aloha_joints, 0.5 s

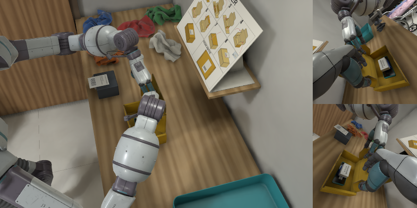R joints 77 36 -43 110 74 -75 -28, 698 -39 182, 19 5 -98, 17 98 9, 48, tips 21 20 154, 30 88 155, 6 88 155. L joints 73 41 -39 112 76 -75 -29, 694 95 181, 19 -5 -98, -22 97 -9, 48, tips 21 -20 154, 30 -88 155, 6 -89 154. Torso joints 441. Base. Camera 501 -813 1239, 16 61 -78, 96 -26 0
[1.282, 0.713, -0.673, 1.946, 1.322, -1.314, -0.509, 0.41, 0.021, -0.020, 0.154, 0.030, -0.088, 0.155, 0.006, -0.089, 0.154, 1.339, 0.627, -0.749, 1.917, 1.288, -1.317, -0.485, 0.40, 0.021, 0.020, 0.154, 0.030, 0.088, 0.155, 0.006, 0.088, 0.155, 0.441, 0.000, 0.000, 0.000]

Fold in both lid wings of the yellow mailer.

[1.282, 0.710, -0.676, 1.950, 1.312, -1.312, -0.496, 0.32, 0.022, -0.030, 0.153, 0.030, -0.088, 0.155, 0.006, -0.089, 0.154, 1.338, 0.626, -0.751, 1.925, 1.278, -1.316, -0.469, 0.32, 0.022, 0.029, 0.153, 0.030, 0.088, 0.155, 0.006, 0.089, 0.155, 0.441, 0.000, 0.000, 0.000]
